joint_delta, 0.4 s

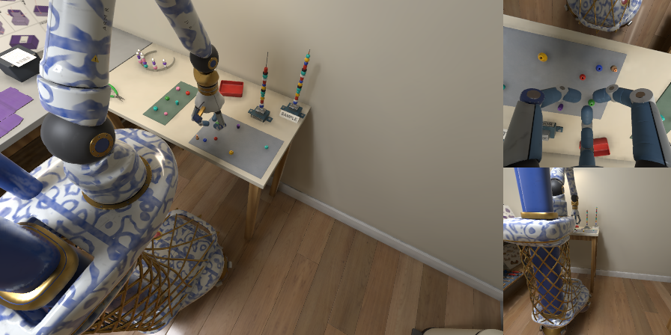R joints -1 30 -9 130 11 21 -88, 403 -41 854, 0 0 -100, 33 95 0, 20, tips 0 -18 133, 15 9 132, -16 9 132. Torso joints 559. Base. Camera -58 -402 1479, 50 21 -84, 47 -88 6

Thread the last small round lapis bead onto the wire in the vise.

R516550543556522391497501t500500499i500500500m500500500 B500500500
